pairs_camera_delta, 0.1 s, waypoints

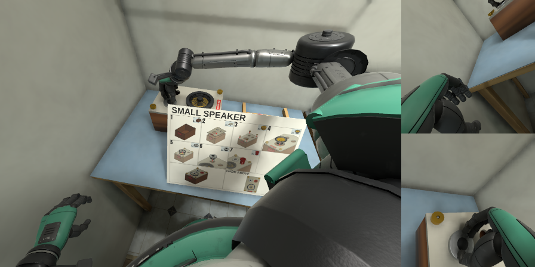R -134 -149 641, -4 61 79, -64 -62 45, 30, tips 15 24 124, 24 68 125, 6 69 125, -10 40 66, -21 39 60. L -358 246 469, -13 25 96, 19 96 -22, 46, tips 15 -17 124, 21 -77 125, 4 -77 125, -13 -77 121, -27 -79 109. Base. Head -35 48. Camera 572, 3 -62 -78

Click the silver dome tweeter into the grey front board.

R: position x=+1 y=+13 z=+15 rotation rx=-0.5 ry=+1.2 rz=-0.4 grip=+2 thumb thumb_x=+2 thumb_y=+1 thumb_z=+0 index index_x=+1 index_y=+4 index_z=+1 middle middle_x=+0 middle_y=+2 middle_z=+2 little little_x=+0 little_y=+0 little_z=+0 | L: position x=+0 y=-1 z=+2 rotation rx=-0.2 ry=+0.1 rz=+0.0 grip=+1 thumb thumb_x=+0 thumb_y=+0 thumb_z=+0 index index_x=+0 index_y=-1 index_z=+1 middle middle_x=+1 middle_y=+0 middle_z=+0 ring ring_x=+0 ring_y=+0 ring_z=+0 little little_x=+0 little_y=+0 little_z=+0 | base forward=+0 left=-1 turn_left=+0.0 | head pan=+0.7 tilt=+0.0
